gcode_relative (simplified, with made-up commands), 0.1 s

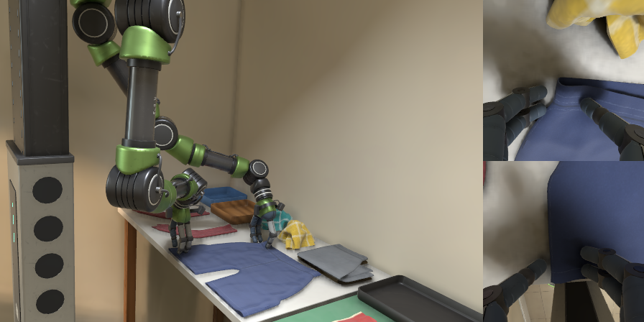R 293 37 818, 0 0 -100, 0 -100 0, 39, tips 0 -28 145, 12 28 146, -12 28 146. L 566 -46 818, 0 0 -100, 0 -100 0, 39, tips 0 29 145, 12 -27 147, -12 -27 147. Base. Camera -284 -1155 1376, 55 81 -20, 84 -54 6

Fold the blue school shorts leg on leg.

T1 G91 G1 X0.2 Y-0.4 Z-0.1
T2 G91 G1 X0.0 Y0.0 Z0.0 A0.0 B0.0 C0.0 S39.4
